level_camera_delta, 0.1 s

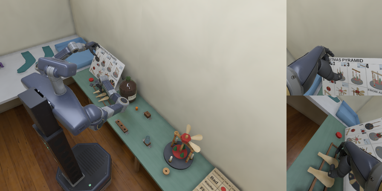R -331 1268 1240, -1 100 1, -54 -1 84, 26, tips 17 18 106, 16 75 108, 7 44 74, -10 41 66, -21 39 59. L -339 963 1407, 52 82 24, -24 40 -88, 48, tips 15 -4 125, 15 -90 126, 6 -44 74, -10 -40 66, -21 -39 59. Base. Camera 1304, 5 73 68, 100 -6 0

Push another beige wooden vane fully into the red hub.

R501500499500500500501i501500500m500500500r500500499l500500500 L501500498500500500501t500500500i500500500m500500500r500500500l500500500 B500500500
